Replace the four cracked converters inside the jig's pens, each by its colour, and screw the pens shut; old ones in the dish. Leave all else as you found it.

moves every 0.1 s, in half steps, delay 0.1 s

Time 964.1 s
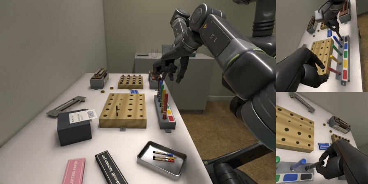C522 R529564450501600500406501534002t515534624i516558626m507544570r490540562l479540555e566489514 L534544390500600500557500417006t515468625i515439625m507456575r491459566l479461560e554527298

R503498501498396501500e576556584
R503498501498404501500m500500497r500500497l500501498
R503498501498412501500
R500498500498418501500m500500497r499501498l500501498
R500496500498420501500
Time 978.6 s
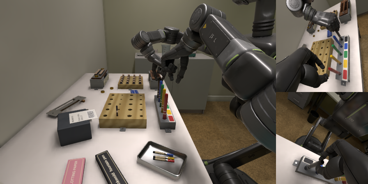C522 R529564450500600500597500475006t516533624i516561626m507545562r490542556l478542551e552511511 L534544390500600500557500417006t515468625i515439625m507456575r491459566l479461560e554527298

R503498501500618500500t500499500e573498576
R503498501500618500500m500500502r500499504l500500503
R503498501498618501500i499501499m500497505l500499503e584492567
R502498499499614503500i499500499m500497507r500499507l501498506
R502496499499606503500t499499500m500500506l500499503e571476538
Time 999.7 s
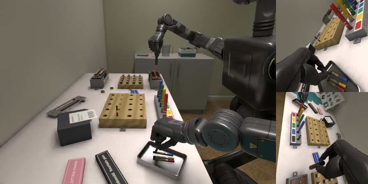C522 R530540497500600500441500419002t515535624i516558626m506545563r490543556l478542551e608520545 L517587349468593518557534426000t515462624i516445625m507455563r490457556l478459551e602534272

L502502499t500501500i500499500
Lt500501500i500499500
Lt500502500i500498500
Lt500502500i500498500
Lt500505500i499495500m500500502r500501502l500501501
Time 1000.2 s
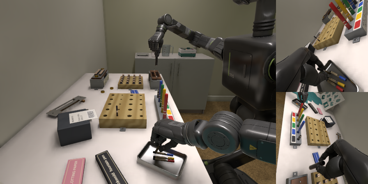C522 R530540497500600500441500419002t515535624i516558626m506545563r490543556l478542551e608520545 L517588349468593518557534426000t515464624i516443626m507455563r490457556l478459551e602534272

Lt500504500r500503503
Lm500501507r500502506l500501504
L500498500m500501504r500501504l501501503
Lm500501507r500500503l501501506
Lm500500505r500500502
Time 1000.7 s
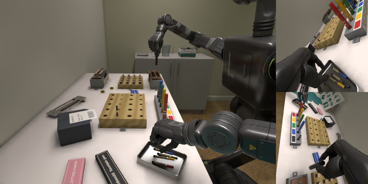C522 R530540497500600500441500419002t515535624i516558626m506545563r490543556l478542551e608520545 L517588349468593518557534426006t515468624i515438626m507456569r490460561l478460554e602534272

Lm499500505r500500502
Lr500500502l500500502
L502496499r500500502
L504488498r500500502
L505478497r500500502
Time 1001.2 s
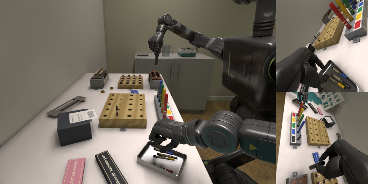C522 R530540497500600500441500419002t515535624i516558626m506545563r490543556l478542551e608520545 L517587349468593518557534426006t515469624i515438626m506457574r490460564l478461559e602534272

L506456499
L505436502
L496420511499500498500
L484414523
L466430540497498495500
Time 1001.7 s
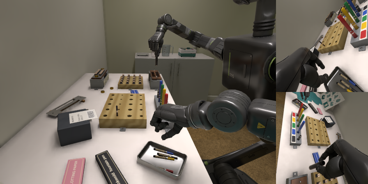C522 R530540497500600500441500419002t515535624i516558626m506545563r490543556l478542551e608520545 L517573350469593518557534425006t515469624i515438626m506457574r490460566l478461559e604532271

L449454557498496490500e403526528
L435476574497494488500e377528544
L428490582494492487500
L425498586493492485500
L425496586496492486500
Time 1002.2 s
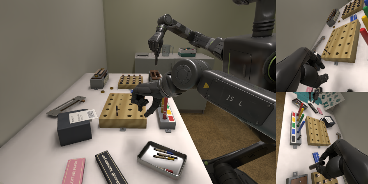C522 R530540497500600500441500419002t515535624i516558626m506545563r490543556l478542551e608520545 L502565367477596514564525427006t515469624i515438626m506457574r490460566l478461559e579538280

L426496587496492486500
L427498585494492487500
L430500581494492487500
L434506575495492489500e429488593
L449520557496494491500e452496573
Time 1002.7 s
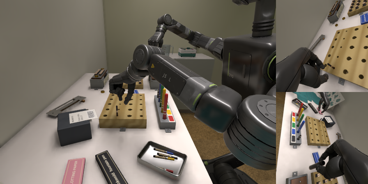C522 R530540497500600500441500419002t515535624i516558626m506545563r490543556l478542551e608520545 L483565389490599508571513431006t515469624i515438626m506457574r490460566l478461559e551539303

L470530534497496495500e475504545
L487532515
L496524502
L501514497
hold
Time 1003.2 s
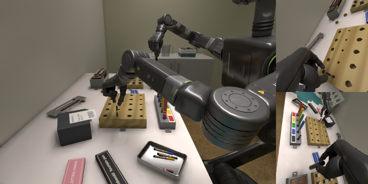C522 R530540497500600500441500419002t515535624i516558626m506545563r490543556l478542551e608520545 L478572396493600506573509432006t515469624i515438626m506457574r490460566l478461559e544540314

hold
hold
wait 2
L502496495
hold
hold
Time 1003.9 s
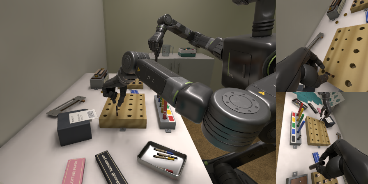C522 R530540497500600500441500419002t515535624i516558626m506545563r490543556l478542551e608520545 L478572396493600506573509432006t515469624i515438626m506457574r490460566l478461559e545540314

hold
L502504499
L502510499
L501522497
L501530497
L503536496
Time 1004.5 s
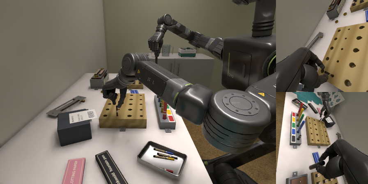C522 R530540497500600500441500419002t515535624i516558626m506545563r490543556l478542551e608520545 L477574396493600506573509432006t515469624i515438626m506457574r490460566l478461559e545541314

L501534497
L501526497
L502516499
L502506499
hold
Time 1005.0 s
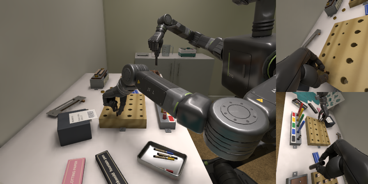C522 R530540497500600500441500419002t515535624i516558626m506545563r490543556l478542551e608520545 L477582395493600506573509432006t515469624i515438626m506457574r490460566l478461559e546545314

hold
Lt500497500i500504500
Lt500495500i501507500
Lt500495500
Lt500495500i501507500
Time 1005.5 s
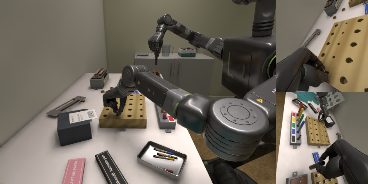C522 R530540497500600500441500419002t515535624i516558626m506545563r490543556l478542551e608520545 L477582395493600506573509432003t515466624i516441626m506457574r490460566l478461559e546546314

Lt500495500i501506499
Lt500498499i500504498
Lt501493497i501508497m500500498r500500499l501500499
Lt501489495i502511495m501500497r500500497l501500497
Lt502488496i502511496
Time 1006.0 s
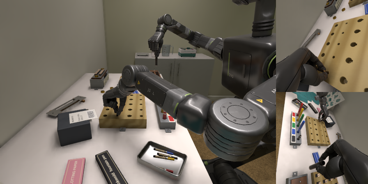C522 R530540497500600500441500419002t515535624i516558626m506545563r490543556l478542551e608520545 L477582395493600506573509432000t515464624i516446626m506456573r490460565l479461559e546546314

L504492498i502511496m500500497r500500497
L504482498m500500497r500500497l500500498
L502468499m500500497l500500498
L502456499m500500497r500500497l500499498
L502440499
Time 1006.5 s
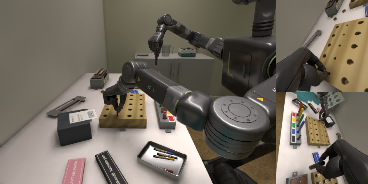C522 R530540497500600500441500419002t515535624i516558626m506545563r490543556l478542551e608520545 L478578395493600506573509432000t515463624i516446626m506456569r491460561l479461555e546544314

L505426502m500500497r500500497l500499498e492462502
L519424518e490460507
L536428534m500500497r499499498l500499498e489464514
L557444555e486472522
L570458569
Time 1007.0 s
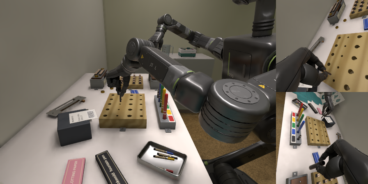C522 R530540497500600500441500419002t515535624i516558626m506545563r490543556l478542551e608520545 L482561400493600506573510432000t515463624i517446626m506456565r490460557l478459552e543536315

L578468578m500499498r500499499l500499499
L576468577
L578470576
L579470580r500498499
L578470578
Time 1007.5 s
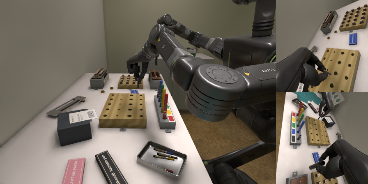C522 R530540497500600500441500419002t515535624i516558626m506545563r490543556l478542551e608520545 L500554419493600506573509432000t515463624i517446626m506455563r490459556l478458551e539531325

L578470578e482468570
L579476580e485468573
L579484580
L573502572
L565518563502500499500
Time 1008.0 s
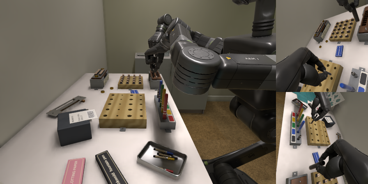C522 R530540497500600500441500419002t515535624i516558626m506545563r490543556l478542551e608520545 L521548442493600506573509432000t515463624i517446626m506455562r490457556l478458551e534524343

L544536541
L526548523
L510556507
L504556500
L501544497
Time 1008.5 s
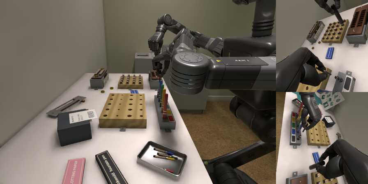C522 R530540497500600500441500419002t515535624i516558626m506545563r490543556l478542551e608520545 L529558450493600506573509433000t515463624i517446626m506455562r490457556l478458551e534529353

Rt502511497i502487495 L502528499e500510500
L502512499
L501502497
hold
hold
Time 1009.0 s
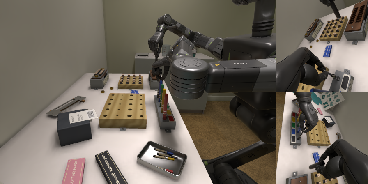C522 R530540497500600500441500419002t516534625i516557625m506545563r490543556l478542551e608520545 L529565450493600507573509433000t515463624i517446626m506455562r490457556l478458551e534532353

L501500497
L501504497
L501508497
L501510497498500501500
L501510497
L502510499
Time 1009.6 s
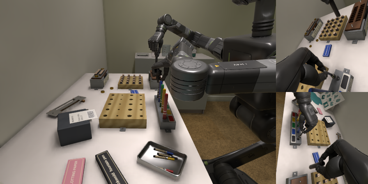C522 R530540497500600500441500419002t516534625i516557625m506545563r490543556l478542551e608520545 L529567450493600506573509433000t515463624i517446626m506455562r490457556l478458551e534533352

L502508499
L502508499
Ri502489496 L502508499
L501508497
L501506497
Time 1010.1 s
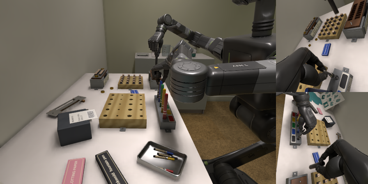C522 R530540497500600500441500419002t516534625i516557625m506545563r490543556l478542551e608520545 L529570450493600506573509432000t515463624i517446626m506455562r490457556l478458551e534535353

hold
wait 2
Lt501494498i501506498
Lt500499500i500501500
Lt500501500i500499500
Lt500502500i500498500
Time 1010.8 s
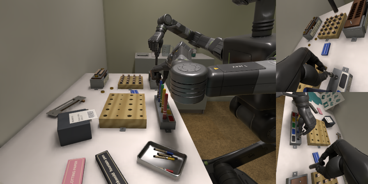C522 R530540497500600500441500419002t516534625i516557626m506545563r490543556l478542551e608520545 L529571450493600506573509432000t515464624i516445626m506455562r490457556l478458551e534535352

Lt500502500
Lt500503500i499497500
Lt500503500i499497500
Lt500502500i499495500m500500502r500501502l500500502
Lm500501507r500502506l501502505
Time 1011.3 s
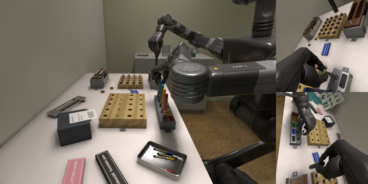C522 R530540497500600500441500419002t516534625i516557626m506545563r490543556l478542551e608520545 L529571450493600506573509432004t515468624i516442626m506455562r490457556l478458551e534535352

Lm500501505r500501505l501504505
Lm500503505r500501503l501502505
Lm500500505r500502503l500500503
L504492498m500500505r500502503l500500503
L504484498r500501503
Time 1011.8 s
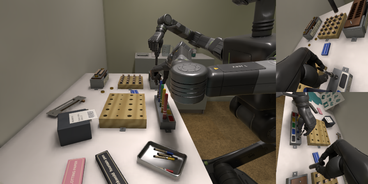C522 R530540497500600500441500419002t516534625i516557626m506545563r490543556l478542551e608520545 L529571450493600506573509432005t515468624i515438626m507457571r490460562l479460558e534535352

L502470499m500500502r500500502
L502456499
L502454499t500495500i500506500r500499502
L504462498
L504476498502500499500i501507500
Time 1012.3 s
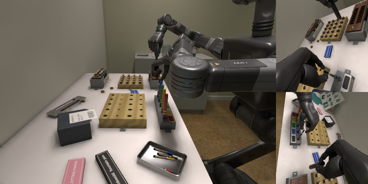C522 R530540497500600500441500419002t516534625i516557626m506545563r490543556l478542551e608520545 L529562450493600506573509433002t515466624i516441626m507457574r490460566l479461559e534531353

Lt500496500i501507499
L501498497t500496500
Lt500496500
L501504497t500495500
L501506497t500497499i500503499r500500499
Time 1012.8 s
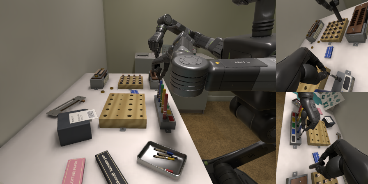C522 R530540497500600500441500419002t516534625i516557626m506545563r490543556l478542551e608520545 L529561450493600506573509433000t515461625i517448625m507457574r490460566l479461559e534530353

L501508497t501493497i501508497m500499498r500500498l500500499
L502510499t501494498i501508498m500500497r500500497l501500497
L504512498t501493498i501508498m500500497r500500497
L504516498m500500497r500500497
L503516496i501508497m500500497r500500497l500499498
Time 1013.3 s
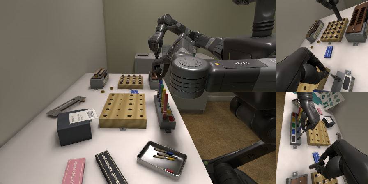C522 R530540497500600500441500419002t516534625i516557626m506545563r490543556l478542551e608520545 L529562450493599507573510433000t515460624i517449625m507457571r490460563l479461557e534531353

Lt501491497
Lm500500498r500499498
L501514497l500499499
Li501506498
L501512497
L501502497
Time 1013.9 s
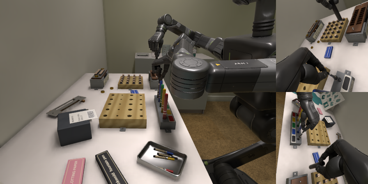C522 R530540497500600500441500419002t516534625i516557626m506545563r490543556l478542551e608520545 L529562450493599507573510433000t514461625i517451625m507456567r491459560l479459554e534532353

Rt502513496i501490497 L502486495e499484503
L502462490t501489497i501508497e499470498
R502496495 L503440479500502500500i501507497
R503496483 L506440451498506501500t501494498i500503499m500500501r499500501l500501501
R504498465i502488496 L508456423497508499500t501501499i499494500m500500505r500501504l500500502
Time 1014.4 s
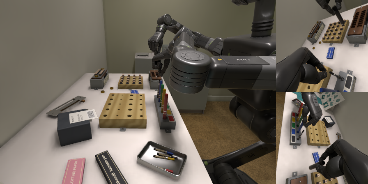C522 R530540497500600500441500419002t516535624i516558626m506545563r490543556l478542551e608520545 L529554447493600506573509432000t514461625i517452625m507456567r490459560l479459554e534527352

R502498437e484482494 L509472401496510497500t501506500i498487501m500500506r500501505l501502504
R500498414e474472492 L508480390496512495500t501507500m500500505r500501505
R499500399 L509484388496512495500t500506500r500500502l500501503
R500502392 L511484387496512495500r500500501
R499500390 L511482387496512495500
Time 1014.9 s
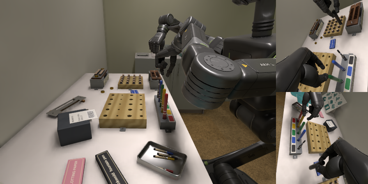C522 R529540481500600500441500419002t516535624i516558626m506545563r490543556l478542551e602515543 L531549424496600504567506426004t515467624i515439626m507457574r490460566l479461559e537526329

R500500392 L512484388496512495500e550502395
R501504398 L509484392496512495500
R502510409e448460469 L508484399496512497500
R501518436 L508490423496510497500
R500522462 L505492449
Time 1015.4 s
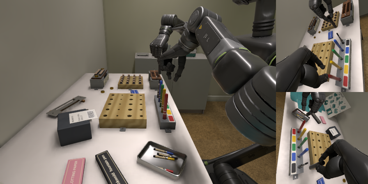C522 R529542453500600500441500419002t516535624i516558626m506545563r490543556l478542551e587505537 L534545394499600501558502419006t515468624i515439626m507457574r490460566l478461559e550527303

R502522486t500511497i502487496 L504496476497502499500
R501514497
R501508502
hold
hold
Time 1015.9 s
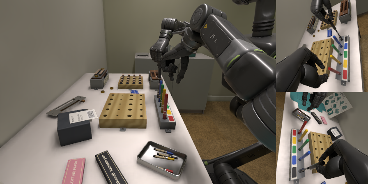C522 R529546450500600500441500419002t515534625i516557626m506545563r490543556l478542551e584504535 L534544390500600500557500418006t515468624i515439626m507457574r490460566l478461559e555528298

hold
R504498498
R506500499499500503500
R506502499
R504506498499500503500
R502508499t502512496i502488496
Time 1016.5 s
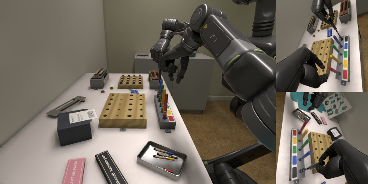C522 R529547450499600499441499419002t515534625i516557626m506545563r490543556l478542551e585504535 L534544390500600500557500418006t515468624i515439626m507457574r490460566l478461559e554528298

R502508499
R502506499
R502502499
hold
hold
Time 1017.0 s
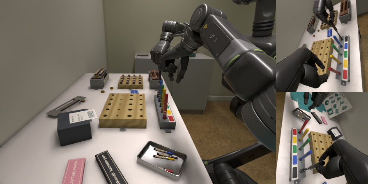C522 R529549449498600499441498419002t515534624i516557626m506545563r490543556l478542551e585505536 L534544390500600500557500418006t515468624i515439626m507457574r490460566l478461559e554528298

hold
hold
R501498502
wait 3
R502508499
R504522498
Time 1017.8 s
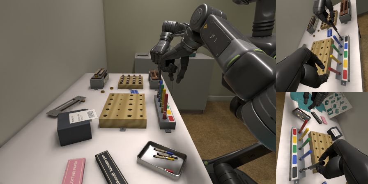C522 R529549450498600499441498419002t515534624i516557626m506545563r490543556l478542551e585506536 L534544390500600500557500418006t515468624i515439626m507457574r490460566l478461559e554528298

R504538498
R502548499
R502544499e496512502
R502532499e497504499
R502514499
